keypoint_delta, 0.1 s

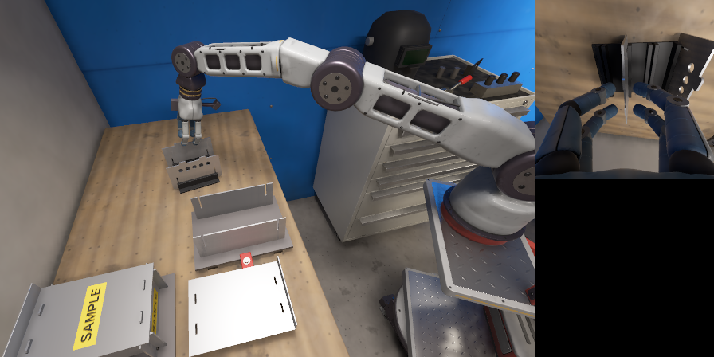R -259 490 675, -25 97 -2, 38 8 -92, 24, tips 19 -20 146, 18 20 146, -18 20 147, -18 -19 147. Base. Camera 606, 0 71 70, 100 0 0

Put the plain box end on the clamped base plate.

R500526500503500494497499506t500503500i500496500m500495500r500505500 B500500500
